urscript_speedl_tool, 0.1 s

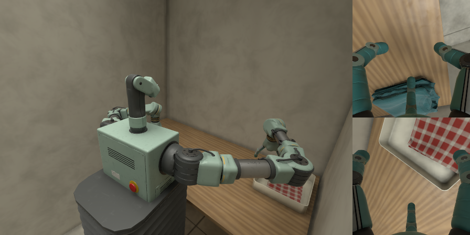R 561 533 812, 32 90 31, -64 44 -63, 142, tips 0 -82 146, 71 41 146, -71 41 146. L -136 571 1032, -1 100 0, -57 0 -82, 87, tips 0 51 147, 45 -26 146, -44 -26 146. Base. Camera 1531, 1 36 93, 100 -2 0

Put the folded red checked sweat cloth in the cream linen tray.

speedl(in_tool([-0.104, 0.036, -0.031, -0.10, -0.04, 0.00]), a=5) # right
rq_move(0) # right
set_thumb([0.000, 0.000, 0.000]) # right
set_index([0.000, 0.000, 0.000]) # right
set_middle([0.000, 0.000, 0.000]) # right
speedl(in_tool([0.000, 0.000, 0.000, 0.00, 0.00, 0.00]), a=5) # left
rq_move(85) # left
set_thumb([0.000, 0.014, 0.000]) # left
set_index([0.012, -0.007, 0.000]) # left
set_middle([-0.012, -0.007, 0.000]) # left
set_base([0.000, 0.000, 0.00])
